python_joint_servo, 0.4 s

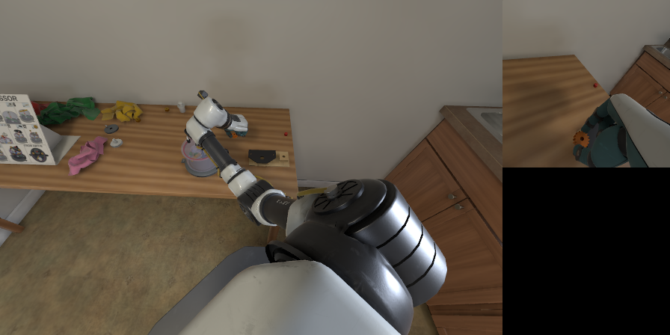R joints 31 9 78 -32 -100 94, 526 -409 144, 23 -4 -97, -20 -98 0, 9, tips 16 29 124, 16 63 126, 6 44 66, -10 41 59, -22 40 54. Torso joints 456. Base. Head -43 53. Camera 47 -55 690, 44 -41 -80, -68 -73 0
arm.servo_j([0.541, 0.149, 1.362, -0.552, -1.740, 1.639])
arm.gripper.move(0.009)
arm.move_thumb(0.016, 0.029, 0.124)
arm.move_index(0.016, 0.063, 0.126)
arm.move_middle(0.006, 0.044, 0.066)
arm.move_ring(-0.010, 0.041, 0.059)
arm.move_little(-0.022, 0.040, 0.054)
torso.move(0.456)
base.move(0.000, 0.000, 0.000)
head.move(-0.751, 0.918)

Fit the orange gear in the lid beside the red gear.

arm.servo_j([0.703, -0.027, 1.190, -0.700, -1.708, 1.630])
arm.gripper.move(0.000)
arm.move_thumb(0.016, 0.034, 0.123)
arm.move_index(0.016, 0.057, 0.124)
arm.move_middle(0.006, 0.044, 0.067)
arm.move_ring(-0.010, 0.042, 0.059)
arm.move_little(-0.021, 0.041, 0.054)
head.move(-0.749, 0.919)
